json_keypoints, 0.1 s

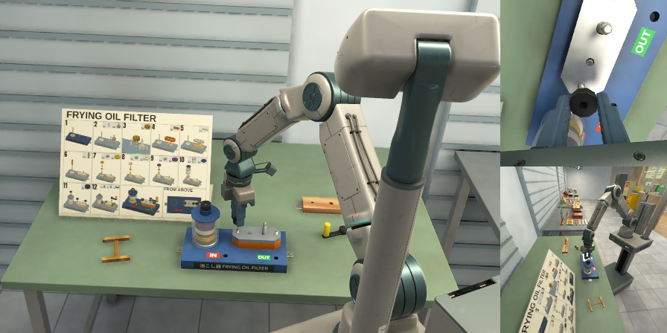R 597 63 114, -1 0 -100, -100 2 1, 27. Base. Camera -513 563 1060, 76 -36 -54, -41 -91 4
{"arm": {"points": [597.8, 63.2, 233.9, 620.0, 62.7, 113.7, 573.2, 63.7, 114.1]}, "base": [0.0, 0.0, 0.000]}

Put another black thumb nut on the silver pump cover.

{"arm": {"points": [596.4, 63.1, 220.8, 615.5, 63.9, 100.7, 576.7, 61.0, 100.8]}}
